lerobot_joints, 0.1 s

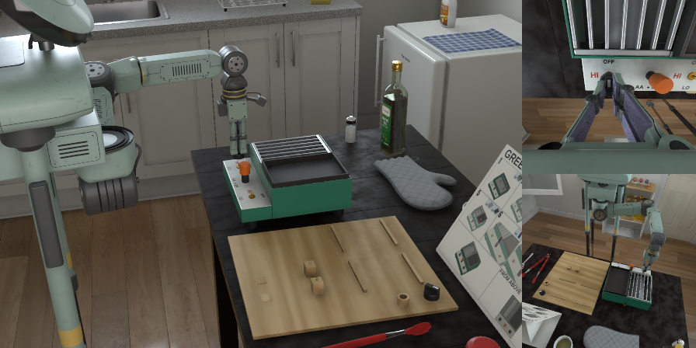R joints -92 106 90 92 74 89 5, 613 376 135, 0 -1 -100, -10 -99 1, 11. Torso joints 618. Base. Camera 150 -1312 939, 27 85 -45, 95 -31 -4
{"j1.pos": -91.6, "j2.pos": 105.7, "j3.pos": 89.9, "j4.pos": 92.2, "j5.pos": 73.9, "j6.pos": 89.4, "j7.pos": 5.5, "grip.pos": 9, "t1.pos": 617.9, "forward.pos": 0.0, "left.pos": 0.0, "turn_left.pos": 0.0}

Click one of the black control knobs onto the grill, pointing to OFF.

{"j1.pos": -91.5, "j2.pos": 105.2, "j3.pos": 90.6, "j4.pos": 92.6, "j5.pos": 74.7, "j6.pos": 88.8, "j7.pos": 5.0, "grip.pos": 0, "t1.pos": 618.0, "forward.pos": -0.1, "left.pos": 0.1, "turn_left.pos": 0.0}
